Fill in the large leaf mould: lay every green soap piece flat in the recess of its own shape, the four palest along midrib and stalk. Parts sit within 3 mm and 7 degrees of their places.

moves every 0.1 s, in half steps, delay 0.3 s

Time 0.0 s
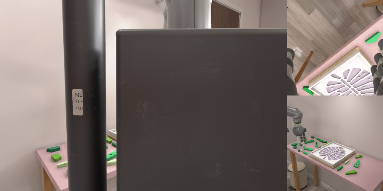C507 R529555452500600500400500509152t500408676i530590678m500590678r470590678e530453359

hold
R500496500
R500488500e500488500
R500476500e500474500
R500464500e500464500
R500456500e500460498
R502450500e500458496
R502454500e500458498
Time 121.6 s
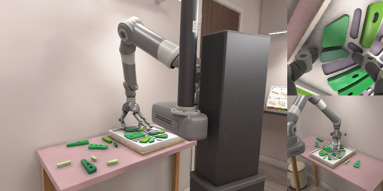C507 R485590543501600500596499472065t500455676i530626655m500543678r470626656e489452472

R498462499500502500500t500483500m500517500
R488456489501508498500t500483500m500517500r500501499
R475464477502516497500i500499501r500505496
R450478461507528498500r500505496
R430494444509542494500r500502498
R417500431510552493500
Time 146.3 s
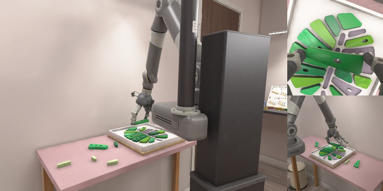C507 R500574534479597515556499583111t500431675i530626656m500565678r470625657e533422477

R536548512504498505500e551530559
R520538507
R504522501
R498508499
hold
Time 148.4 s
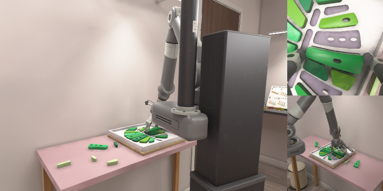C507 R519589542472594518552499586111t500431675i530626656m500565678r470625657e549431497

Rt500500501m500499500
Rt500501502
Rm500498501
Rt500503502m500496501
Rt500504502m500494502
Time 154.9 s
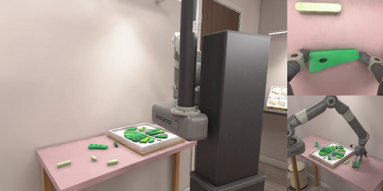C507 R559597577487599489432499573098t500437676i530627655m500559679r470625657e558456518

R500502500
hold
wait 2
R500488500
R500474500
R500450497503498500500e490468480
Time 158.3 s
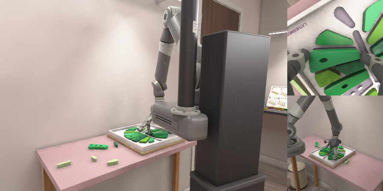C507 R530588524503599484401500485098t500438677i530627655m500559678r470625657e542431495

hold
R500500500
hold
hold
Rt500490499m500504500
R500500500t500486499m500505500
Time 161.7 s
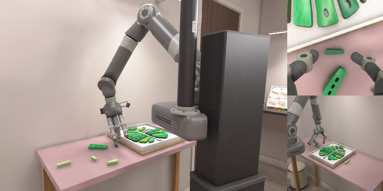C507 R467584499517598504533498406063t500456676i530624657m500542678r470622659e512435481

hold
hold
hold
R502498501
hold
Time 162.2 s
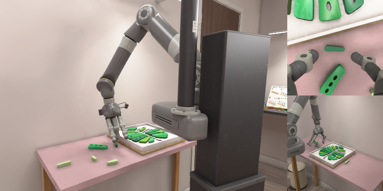C507 R466585498516599505537499407063t500456676i530623658m500542678r470622660e510436481

hold
hold
R500522500
R500542500
R499550502501502498500
R498544499e470528503
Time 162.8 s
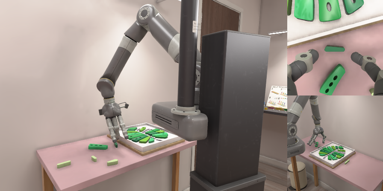C507 R466585498516599505537499407063t500456676i530623658m500542678r470622660e511436481

R500532497e480520500
R500520500e489512502
Re496504502
hold
hold
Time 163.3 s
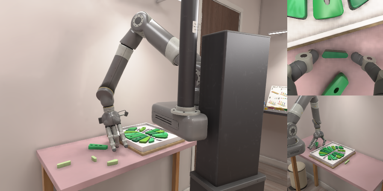C507 R466597498517598505536499407063t500456676i530623658m500542678r470622660e504443483

Rt500508500i500504496m500493500r500505495
hold
hold
R500500500t500503500r500505495
Rt500502500m500497500
Rt500503500m500495501r500505495
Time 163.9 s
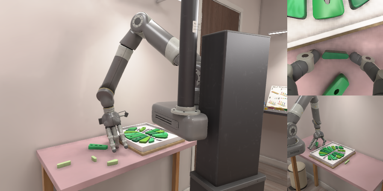C507 R466597498517598505536499407054t500460676i530624658m500538678r470622659e503444483

Rt500504500m500494501r500505495
Rt500505500m500493501
Rm500492499r500505495
Rt500506499m500491498
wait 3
R500490500
R500474500
R502450501500502500500
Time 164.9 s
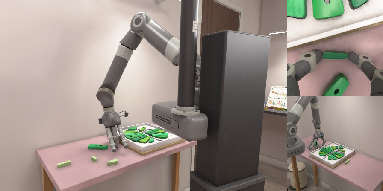C507 R466597498517598505536499407048t500463676i530624657m500535679r470624657e503444483

R505430504500508500500
R508416513500526500500
R513416522498546499500
R522442534498566499500
R528472543498584499500
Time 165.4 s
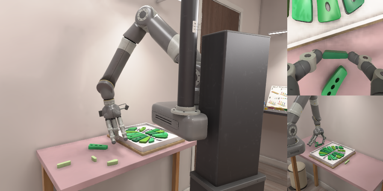C507 R466587499517598505533499406048t500463676i530624657m500535679r470625657e509437481

R529492549498592499500
R530500547500592500500e511502515
R531500545500592500500e512502514
R531498545500592500500e517502515
R532500544499592502500e519500514
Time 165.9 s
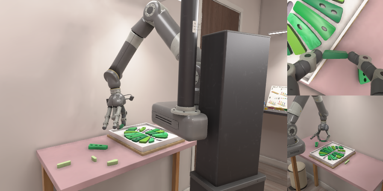C507 R472574508516598493468499405048t500463676i530625657m500535679r470625657e519431481

R532500544499590502500
R532500544500590500500
R531500542500590500500
R534500542500592500500
R535500540500592500500
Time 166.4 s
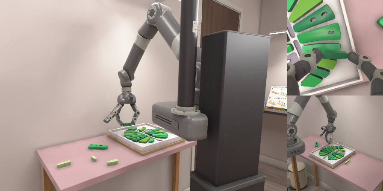C507 R482574521503598483403498475048t500463676i530625657m500535679r470625657e523431485

R532500541502590501500
R532498541502590501500
R533498539500592500500
R532500541500592500500
R528500543502590501500
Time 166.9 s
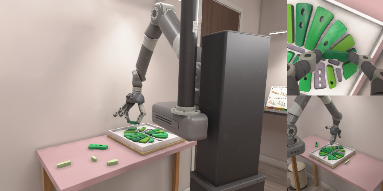C507 R489574532490598486415499552048t500463676i530625657m500535679r470625657e527430486

R523504547502588501500e479504492
R514522552501584498500e464520506
R506542556501576498500e459536519
R501552546500554500500
R500550527502532501500
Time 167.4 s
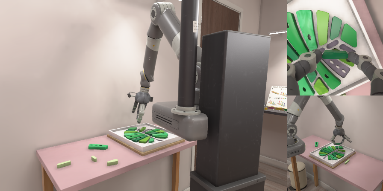C507 R497574544482598499487499599048t500463676i530625657m500535679r470625657e526429485

R499538512503516500500
R499522502
R498510499
hold
hold
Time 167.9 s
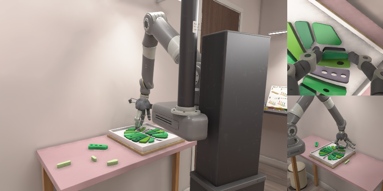C507 R498587554484599507533499594048t500463676i530625657m500535679r470625657e518439491

hold
R498504499
R498510499502498501500
R498512499
R500510500
R500508500
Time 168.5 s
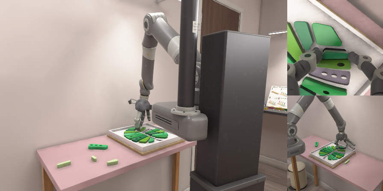C507 R498588554484598507532498595048t500463676i530625657m500535679r470625657e518440492

R500506500
hold
hold
Rt500500499m500499498
Rt500494499m500503499
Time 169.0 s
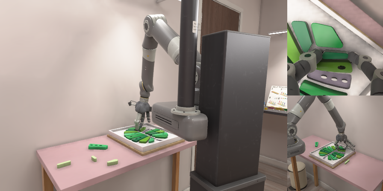C507 R498590554484598508532498595048t500463676i530625657m500535679r470625657e518441493

Rt500490499m500504499
Rt500489500m500505501
Rt500496501m500502501
Rt500501500m500500501
Rt500506501m500498500
Rt500506500
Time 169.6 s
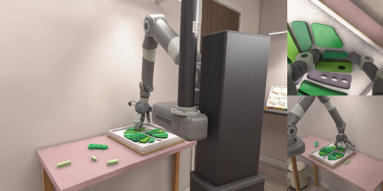C507 R498590554484598508532498595060t500455676i530625657m500539678r470625657e518441493

Rt500503500
Rt500500499m500500499
hold
Rt500498500
hold
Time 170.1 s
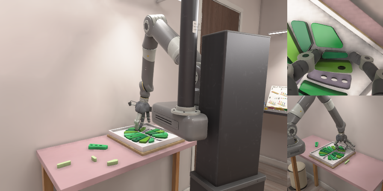C507 R498590554484598508532498595056t500459676i530625657m500538678r470625657e518441493

hold
R500480500t500494500i500501499m500507500r500502498
R500460497t500486500m500516500
R493444485500492500500t500478500m500523500
R485442469500480500500t500477500m500523500r500502498
R471462444498462499500
R457488424498446499500
R442500410498436499500r500502498
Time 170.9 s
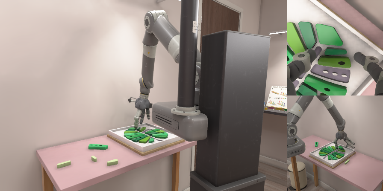C507 R497583553483598508529497596081t500447676i530624658m500552678r470624658e519436489

R433502406498428499500
R423500409498424499500m500501500
R418502412498424499500
R414502414498424499500
R416500416498424499500
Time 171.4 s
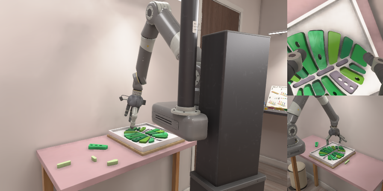C507 R484578532482598499477497597112t500431676i530624658m500567678r470624658e521430480

R417500414498426499500e461512479
R418504415500426500500e457516478
R420520419500430500500
R429534428498438499500
R451534449497456500500
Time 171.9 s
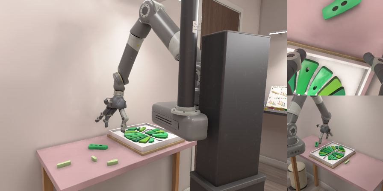C507 R461578508490599487417498556113t500431676i530624658m500567678r470624658e512432475

R470522470499474502500
R488508486500488503500
hold
R500500500500500500500
hold
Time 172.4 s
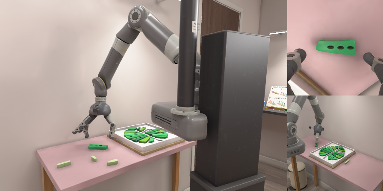C507 R445585491498599483400499508113t500431676i530624658m500567678r470624658e501440473

hold
R503520500
R504540501
R502548501
R500542503
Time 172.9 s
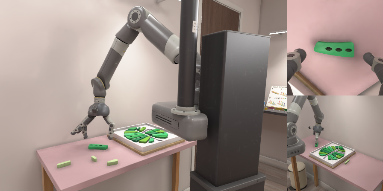C507 R444585490498599484400499507113t500431676i530624658m500567678r470624658e501440473

R502530501500500500500
R500518500
R500508500
hold
R500500500
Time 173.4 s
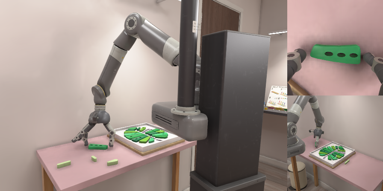C507 R445595491498599483400499507113t500431676i530624658m500567678r470624658e496447477

hold
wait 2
Rt500506500i500504496m500491500r500504496
hold
Rt500506500
hold
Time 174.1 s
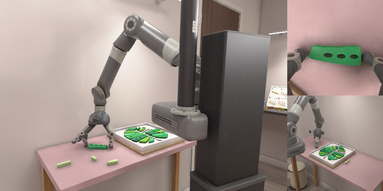C507 R445597491498599483400499507113t500431676i530624658m500567678r470624658e496447477

Rt500505500m500497500
Rt500508499m500495500
Rt500510499m500493500
Rt500511498m500492499
Rt500510499m500489500
Rt500508500m500487500
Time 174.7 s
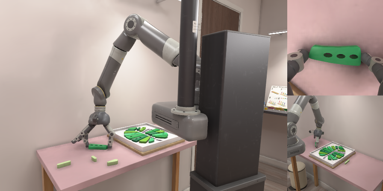C507 R445597491498599483400499507100t500438676i530625657m500561678r470624657e496447477

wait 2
R500488500
R502472501
R504450501500502500500
R510430507500508500500
R526416522500522500500
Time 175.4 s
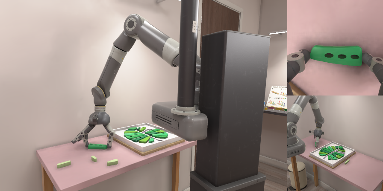C507 R445597490498599483400499507099t500440675i530625657m500562678r470624657e496447477

R547414537498538499500
R569446555498556499500
R582482568498570499500e543472502
R590500573498576499500e536482509
R592502575500576500500
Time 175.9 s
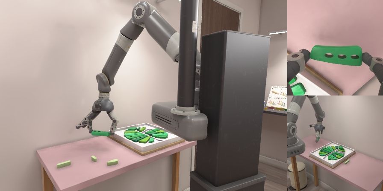C507 R449580494496599484402499519099t500440675i530625657m500562678r470625657e508433472

R593500573500576500500
R590500573500576500500
R590500573501576498500
R590500573501574498500
R590498573500574500500
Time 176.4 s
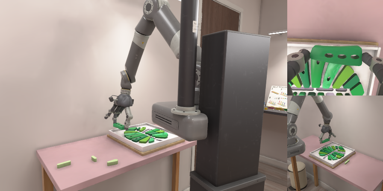C507 R474575515485598491442499582099t500440675i530625657m500562678r470625657e519427475

R588502572500574500500
R582516568501570498500
R573532559501562498500
R552544543501546498500
R533548526500528500500e490530537
